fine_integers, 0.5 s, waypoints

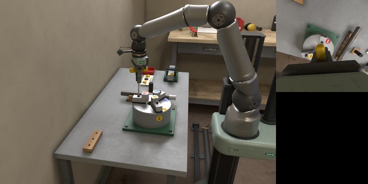R -26 -489 225, 0 0 -100, -90 -43 0, 17. Base. Camera 1021 -273 677, -88 -18 -44, -20 98 0
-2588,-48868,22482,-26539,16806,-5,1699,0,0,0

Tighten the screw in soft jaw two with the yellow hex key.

-2005,-47900,24371,-31361,2061,-16,9,-13,-1,1
